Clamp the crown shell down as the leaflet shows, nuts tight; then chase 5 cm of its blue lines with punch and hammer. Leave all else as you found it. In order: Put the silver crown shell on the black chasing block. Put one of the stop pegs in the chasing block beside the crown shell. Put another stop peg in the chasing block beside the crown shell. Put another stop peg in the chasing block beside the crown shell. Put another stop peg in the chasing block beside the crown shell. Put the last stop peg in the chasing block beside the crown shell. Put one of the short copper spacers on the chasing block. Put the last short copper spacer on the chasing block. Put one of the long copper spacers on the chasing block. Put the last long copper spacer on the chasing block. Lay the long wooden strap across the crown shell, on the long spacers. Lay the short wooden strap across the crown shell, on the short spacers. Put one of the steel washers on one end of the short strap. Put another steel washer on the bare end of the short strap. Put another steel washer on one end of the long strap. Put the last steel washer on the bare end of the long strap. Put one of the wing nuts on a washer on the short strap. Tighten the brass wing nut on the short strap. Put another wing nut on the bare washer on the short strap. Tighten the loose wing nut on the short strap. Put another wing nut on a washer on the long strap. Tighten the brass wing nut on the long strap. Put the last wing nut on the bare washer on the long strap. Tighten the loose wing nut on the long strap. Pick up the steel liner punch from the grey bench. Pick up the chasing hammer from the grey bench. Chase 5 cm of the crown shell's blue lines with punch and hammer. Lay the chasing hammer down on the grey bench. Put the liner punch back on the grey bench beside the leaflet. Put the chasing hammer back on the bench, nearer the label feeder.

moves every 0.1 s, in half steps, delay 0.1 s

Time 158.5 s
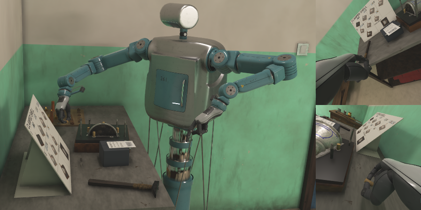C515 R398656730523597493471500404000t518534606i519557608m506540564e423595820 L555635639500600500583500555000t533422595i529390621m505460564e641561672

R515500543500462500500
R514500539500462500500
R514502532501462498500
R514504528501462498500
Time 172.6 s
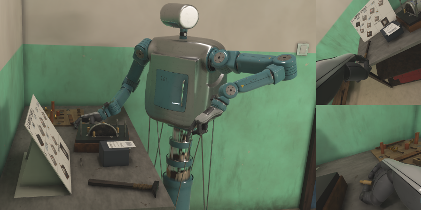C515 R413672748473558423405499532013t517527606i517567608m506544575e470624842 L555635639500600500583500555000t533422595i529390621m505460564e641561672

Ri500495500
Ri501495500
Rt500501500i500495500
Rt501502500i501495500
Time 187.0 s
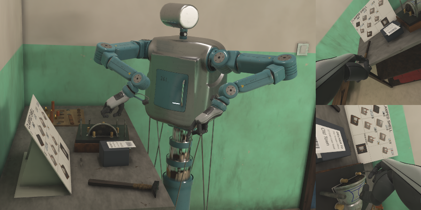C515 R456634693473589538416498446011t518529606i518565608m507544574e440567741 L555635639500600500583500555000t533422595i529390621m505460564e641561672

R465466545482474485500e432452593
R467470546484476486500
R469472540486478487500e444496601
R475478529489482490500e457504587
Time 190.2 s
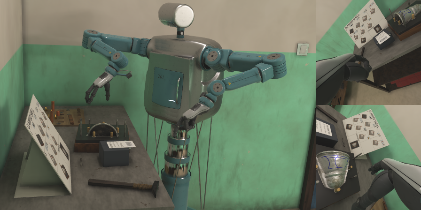C515 R437623726485598512431498428096t516489623i521605624m504605626e417558794 L543635650500600500587500549000t533422595i529390621m505460564e631561677

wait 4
R497500501t500502501m500499500
R484504509t500511501i500494501m500493500
R467508520499498497500t500516501i500489501m500488500
R445516536497496497500t500513500i500489500m500487500
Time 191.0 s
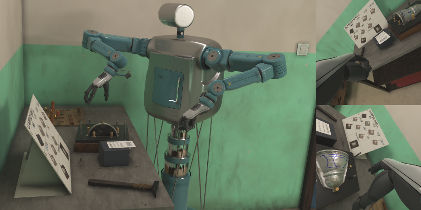C515 R436623727485598512431498428096t515492624i521603625m504604625e417558796 L543635650500600500587500549000t533422595i529390621m505460564e631561677

R427524546497496497500t500511500i500493499m500488500
R416528551498496495500t500513500i500492499m500488500e495514600
R412528552498496495500t500514500i500489500m500488500e502514603
R411526554498496495500t500513500i500488500m500488500e509516596
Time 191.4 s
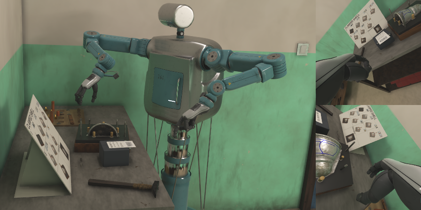C515 R420628737488599509433499426060t515512624i521588625m504585625e414561814 L543635650500600500587500549000t533422595i529390621m505460564e631562677

R413528556497494497500t500510500i500488500m500488500e514512587
R413530554495494496500t500507500i500488500m500489500
R412526552495496496500t500502500i500495500m500495500
R411528554498496495500t500502500i500495500m500497500
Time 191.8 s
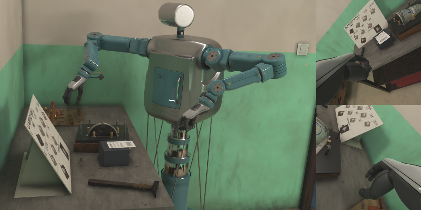C515 R403633747490599507436499423035t515523624i521574625m504572625e417565832 L543635650500600500587500549000t533422595i529390621m505460564e631561677

R411528554498496495500i500498500
R411528554495496496500t500501500i500498500
R413528554495496496500t500503500i500498500m500499500
R413528554498496495500t500501500i500499500
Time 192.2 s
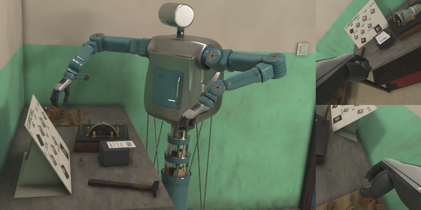C515 R382640759494600504438500421030t515525624i521570625m504569625e420567842 L543635650500600500587500549000t533422595i529390621m505460564e631561677

R412528552498494495500t500499500e496500492
R412528552497494497500t500499500
R412526552497496497500
R419534550497496497500
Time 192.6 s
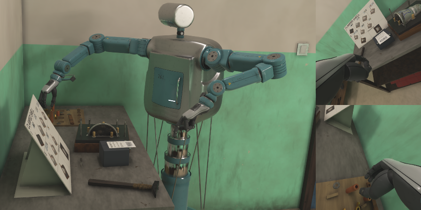C515 R364646770498600501441500419029t515525624i521569625m504569625e420568841 L543635650500600500587500549000t533422595i529390621m505460564e631561677

R430540541499496497500
R455542527
R479538512499498502500
R494524504
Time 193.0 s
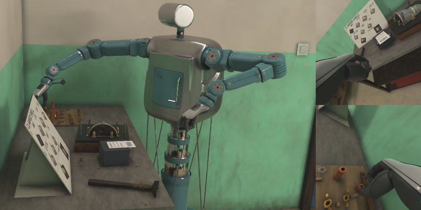C515 R351654777501600500443501418029t515525624i521569625m504569625e418575834 L543635650500600500587500549000t533422595i529390621m505460564e631561677

hold
R500502500500500500500
hold
hold
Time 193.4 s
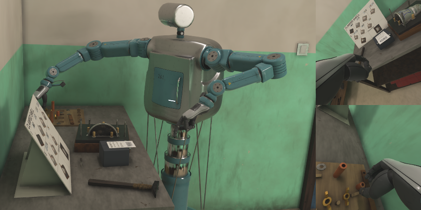C515 R351657778500600500443500418029t515525624i521569625m504569625e418578833 L543635650500600500587500549000t533422595i529390621m505460564e631561677

R501510498t500505500i500495500m500495500
R501520496
R499524496t500505500i500495500m500495500
R499520497t500505500i500495500m500495500
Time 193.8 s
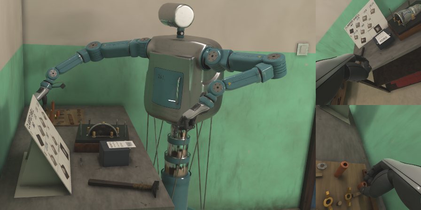C515 R351659777500600500443500418020t515529625i521565625m505564625e418579832 L543635650500600500587500549000t533422595i529390621m505460564e631561677

R498512499t500504500i500495500m500495500
R500506500t500505500i500494500m500495500
R500502500t499500500i500494500m500495500
Rt500503499i500498499m500499499
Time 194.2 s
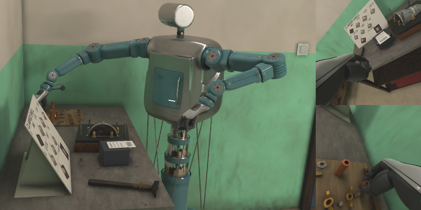C515 R351662777500600500443500418012t515532625i521559626m504559626e418581830 L543635650500600500587500549000t533422595i529390621m505460564e631561677

Rt501509497i500496498m500499499
Rt501515495i500494497m500498498
Ri500492497m500497498
Rt501511497i499493498
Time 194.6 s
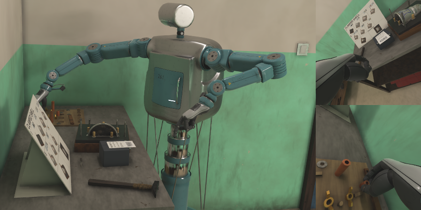C515 R351662777500600500443500418010t515534624i521559625m504559625e418581830 L543635650500600500587500549000t533422595i529390621m505460564e631561677

Rt501508498i499494498
hold
Rm500497499
R500490500
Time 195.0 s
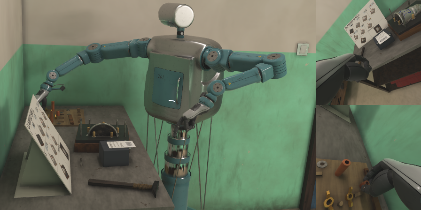C515 R351662777500600500443500418010t515534624i521558625m504559625e418581830 L543635650500600500587500549000t533422595i529390621m505460564e631561677

R501472498
R506448494
R518428485e501450528
R537426473
